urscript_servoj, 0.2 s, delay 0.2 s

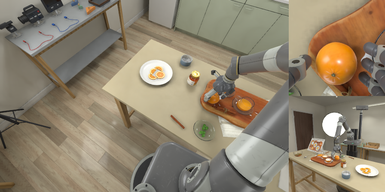R joints 14 39 18 105 -30 45 40, 596 2 74, -1 0 -100, 79 -61 0, 88, tips 0 -57 176, 30 54 178, 0 55 178, -30 54 178. Torso joints 894. Base. Head 28 60. Camera 0 188 827, 45 24 -86, 47 -88 0
servoj([0.2406, 0.6854, 0.3089, 1.8336, -0.5228, 0.7866, 0.7035])
rq_move(107)
set_thumb([0.000, -0.057, 0.176])
set_index([0.030, 0.054, 0.178])
set_middle([0.000, 0.055, 0.178])
set_ring([-0.030, 0.054, 0.178])
set_torso([0.894])
set_base([0.000, 0.000, 0.0000])
set_head([0.4864, 1.0408])

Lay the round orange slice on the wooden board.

servoj([0.2594, 0.5911, 0.3649, 1.8178, -0.5324, 0.9198, 0.6495])
rq_move(106)
set_middle([0.000, 0.054, 0.178])
set_base([0.000, 0.000, 0.0005])
set_head([0.4834, 1.0398])
